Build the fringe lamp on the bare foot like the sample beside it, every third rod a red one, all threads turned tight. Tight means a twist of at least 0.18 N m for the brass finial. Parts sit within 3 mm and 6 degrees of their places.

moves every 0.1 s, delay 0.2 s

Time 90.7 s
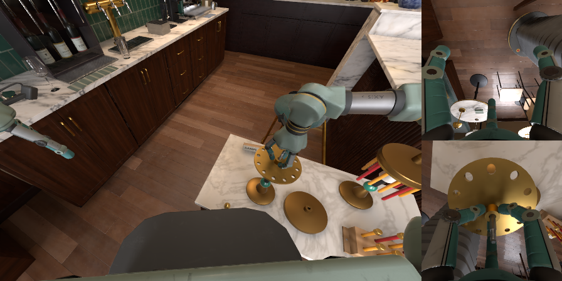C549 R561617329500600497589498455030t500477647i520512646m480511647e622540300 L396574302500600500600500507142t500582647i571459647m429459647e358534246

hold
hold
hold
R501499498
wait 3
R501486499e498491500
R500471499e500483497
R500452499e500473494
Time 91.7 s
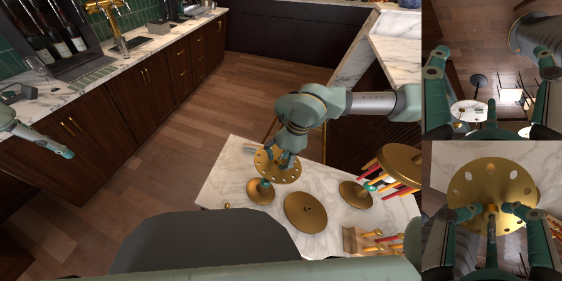C549 R561617329500600497589498455037t500473647i523514646m477513647e622540300 L396574302500600500600500507142t500582647i571459647m429459647e358534246

R500441498e500469492
R500441498e499470492
R500449498e499475493
R501467499e498483496
R501482499
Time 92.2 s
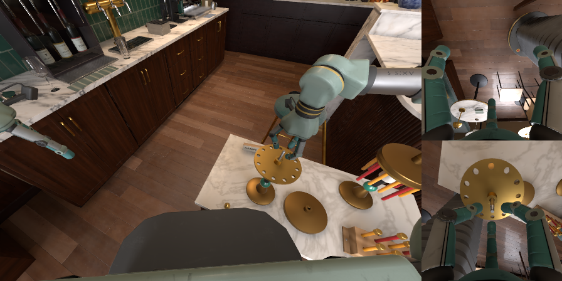C549 R561598329500600497589499455038t500473647i523514646m477513647e623530297 L396575302500600500600500507142t500582647i571459647m429459647e358534246

hold
hold
hold
hold
B500499496
B499497486
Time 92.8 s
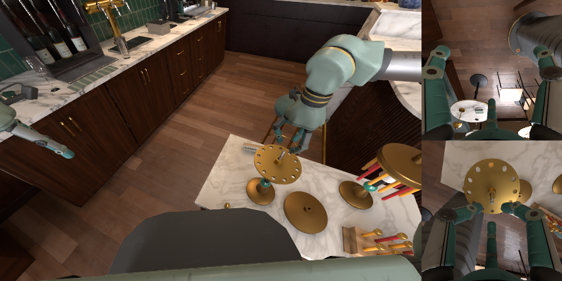C549 R561593329500600497589498455038t500473647i523514646m477513647e622527296 L396574302500600500600500507142t500582647i571459647m429459647e358534246

B499494471
B498492455
B497489442
B496487432
B496485426
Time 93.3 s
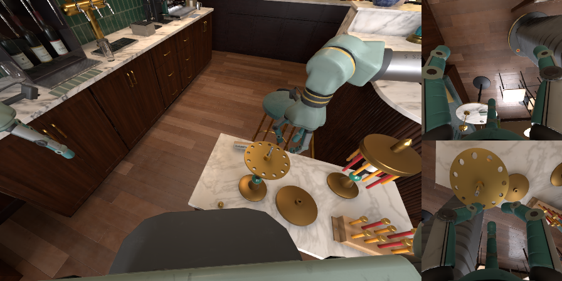C549 R562593329500600497589498455038t500473647i523514646m477513647e623527296 L397575302500600500600500507142t500582647i571459647m429459647e359534246

B496485423
B496485424
B496486429
B496488437
B497490448
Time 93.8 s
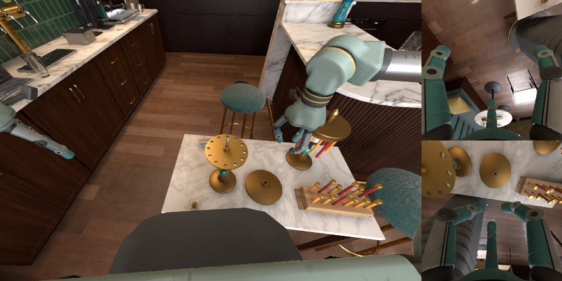C549 R561593329500600497589499455038t500473647i523514646m477513647e622527296 L396574302500600500600500507142t500582647i571459647m429459647e357534246

B498493462
B499496478
hold
hold
hold
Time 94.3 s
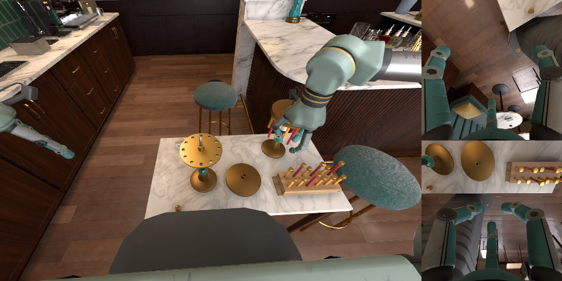C549 R561593329500600497589499455038t500473647i523514646m477513647e621527296 L396574302500600500600500507142t500582647i571459647m429459647e357534246

hold
hold
hold
R509507501500495500500t500504500i498498500m504498499
R516515504500490500500t500503499i497498499m505498498
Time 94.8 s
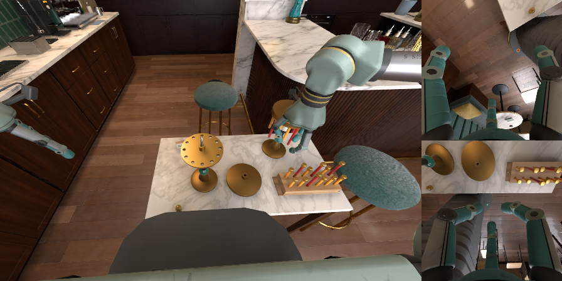C549 R561593329500600497589498455038t500473647i523514646m477513647e622527296 L396574302500600500600500507142t500582647i571459647m429459647e358534246

R525527507501483500500t500508497i490494496m511494495
R532534509501478501500t500502500i498499500m502499500
R537538510501475501500t500506499i493496498m506496498
R540540511501473501500t500498501i502502502m496502502
R540541511501473500500t500498501
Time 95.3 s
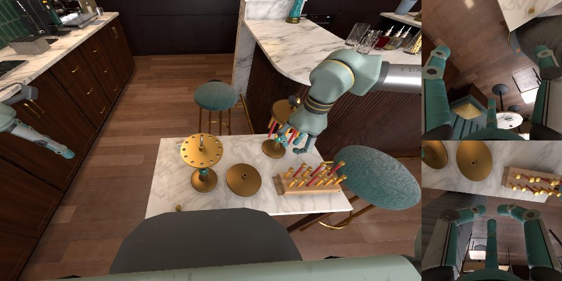C549 R570603332500600497597499475023t500480646i517510645m484509645e627533293 L396574302500600500600500507142t500582647i571459647m429459647e358534246

R540541511501473500500
R539541511501473500500i502501501m498501501
R539541511501473500500
R539541511501472501500
R539541511501472501500
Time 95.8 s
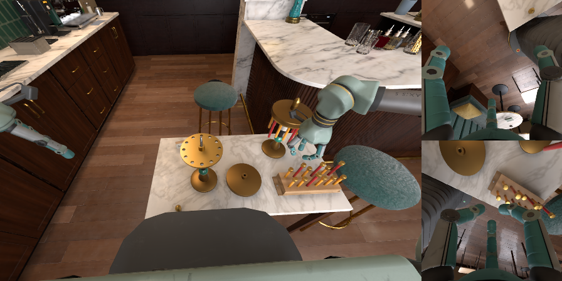C549 R585619337500600498599500511028t500478646i519511646m481511646e631540288 L396574302500600500600500507142t500582647i571459647m429459647e358534246

R539541511502473501500
R539540511502474500500
R534535510502477500500
R527528508501481500500
R517517504501487500500
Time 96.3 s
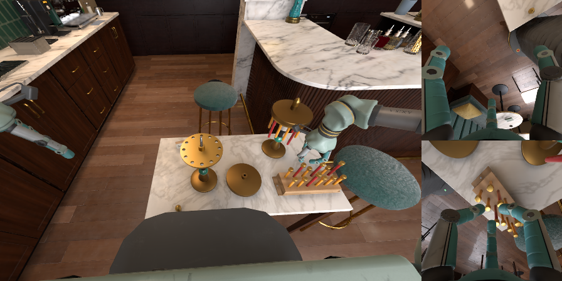C549 R600635342500600500590500545028t500478646i519511647m481511646e633547287 L396574302500600500600500507142t500582647i571459647m429459647e358534246

R509508502
hold
hold
hold
hold
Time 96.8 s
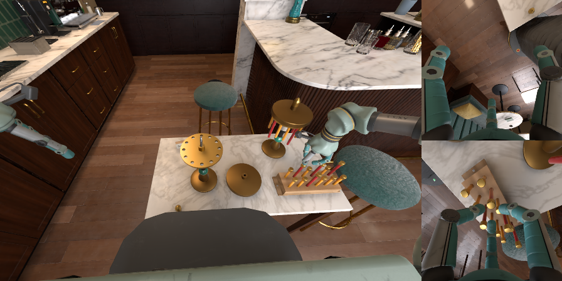C549 R604640343500600500584500554028t500478646i519511647m481511646e633549287 L396574302500600500600500507142t500582647i571459647m429459647e358534246

hold
hold
R499499499
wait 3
R499507499
R499516499t500504500i497498500m503498500
R499523499t500505500i496497500m504498500
R499524499t500505500i496497500m504498500
R499517499t500505500i495497500m504498500
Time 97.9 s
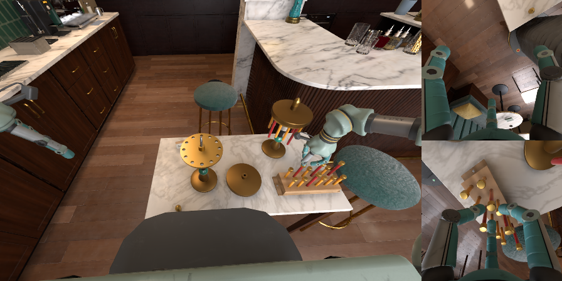C549 R604644343500600500584500555023t500481647i517510647m483510646e632551288 L396574302500600500600500507142t500582647i571459647m429459647e358534246

Rt500505500i495498500m504498500
R500503498500500500500t500505500i495497500m504498500
Rt500502499i496498498m504497498
Rt500507496i490494494m510494494
Rt500512493i484491489m516490490
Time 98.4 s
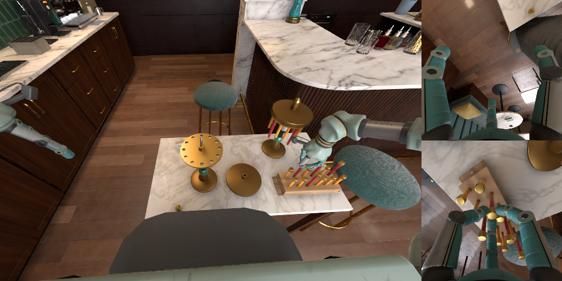C549 R603648343500600500584500554015t500486647i514508648m486509647e631553289 L396574302500600500600500507142t500582647i571459647m429459647e358534246

hold
hold
R500485499i485492491
R500470499
R500449500
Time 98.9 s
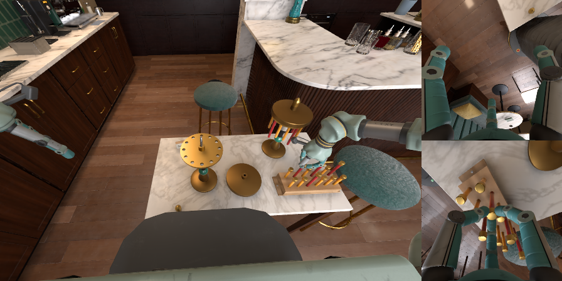C549 R604648343500600500584500554013t500486646i513507646m486508646e631553289 L396574302500600500600500507142t500582647i571459647m429459647e358534246

R499435499
R497426499
R494423498
R490423499
R485423499
